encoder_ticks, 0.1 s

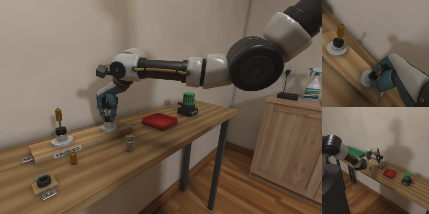R joints 29 21 61 6 -56 21, 573 -460 867, 0 0 -100, 89 -46 0, 11, tips 13 29 125, 17 65 126, 6 44 70, -10 41 62, -22 41 56. Torso joints 438. Base. Camera 358 55 1068, 5 -96 -28, -100 -6 4
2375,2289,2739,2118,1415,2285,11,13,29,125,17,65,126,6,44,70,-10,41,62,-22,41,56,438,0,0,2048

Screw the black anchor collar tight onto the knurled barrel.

2376,2288,2739,2117,1414,2286,11,15,26,125,15,68,126,6,44,69,-10,41,62,-22,41,55,438,0,0,2048
